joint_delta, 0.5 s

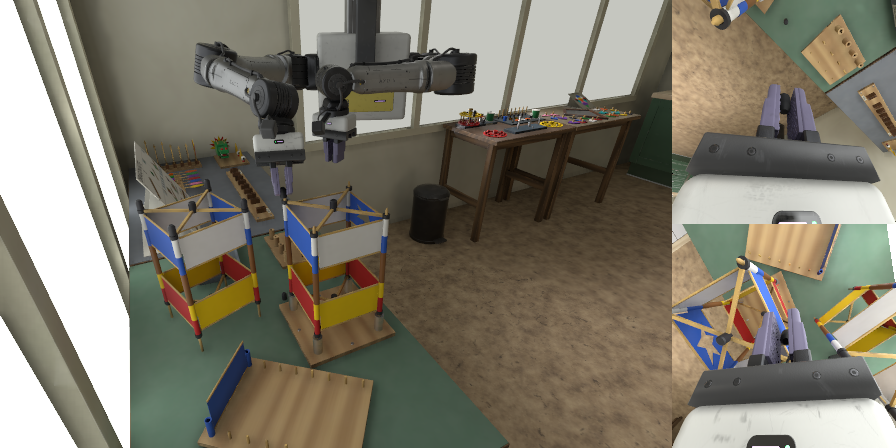R joints 101 33 -107 72 87 -59 34, 725 -236 381, 47 6 -88, 14 -99 1, 12. L joints 96 -2 -92 76 96 -90 44, 509 -122 373, 0 0 -100, -56 -83 0, 13. Torso joints 402. Camera 1408 -170 676, -87 5 -48, 6 100 -1

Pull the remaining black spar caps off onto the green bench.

R542701477792450507511488 L425506441613428570689487
